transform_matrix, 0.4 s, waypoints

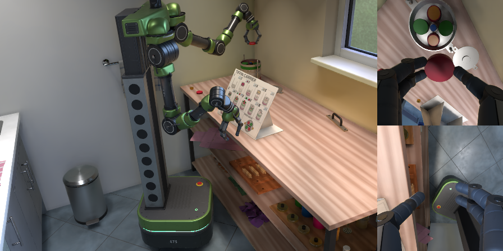R 395 -336 901, -1 -1 -100, -83 -56 1, 48, tips 0 -33 146, 12 32 146, -12 32 147. L 555 665 1097, -1 -1 -100, 96 -27 0, 40, tips 0 29 145, 12 -28 146, -12 -28 147. Base. Camera 419 -1885 1762, -13 88 -45, 99 10 -9
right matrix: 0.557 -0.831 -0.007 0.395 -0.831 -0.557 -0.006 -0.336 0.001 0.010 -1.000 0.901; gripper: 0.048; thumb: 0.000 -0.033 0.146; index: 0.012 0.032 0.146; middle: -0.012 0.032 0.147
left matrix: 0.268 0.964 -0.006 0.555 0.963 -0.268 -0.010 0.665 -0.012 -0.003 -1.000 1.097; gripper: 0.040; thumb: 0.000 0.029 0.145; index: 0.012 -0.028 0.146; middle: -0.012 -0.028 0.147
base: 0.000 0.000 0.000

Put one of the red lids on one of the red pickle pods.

right matrix: 0.564 -0.826 -0.001 0.395 -0.826 -0.564 -0.006 -0.336 0.004 0.004 -1.000 0.901; gripper: 0.049; thumb: 0.000 -0.034 0.146; index: 0.012 0.032 0.147
left matrix: 0.254 0.967 -0.007 0.540 0.967 -0.254 -0.007 0.680 -0.008 -0.005 -1.000 0.983; gripper: 0.025; thumb: 0.000 0.019 0.143; index: 0.012 -0.019 0.144; middle: -0.012 -0.020 0.145
